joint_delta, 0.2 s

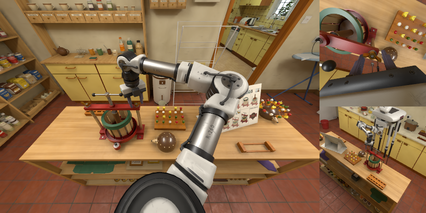R joints 41 110 -82 108 -68 92 37, 680 127 279, 0 0 -100, 53 -85 0, 50. Torso joints 671. Base. Head 0 44. Camera 252 0 667, 72 0 -69, 0 -100 0

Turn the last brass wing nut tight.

R500503503497504503502500 B500500500
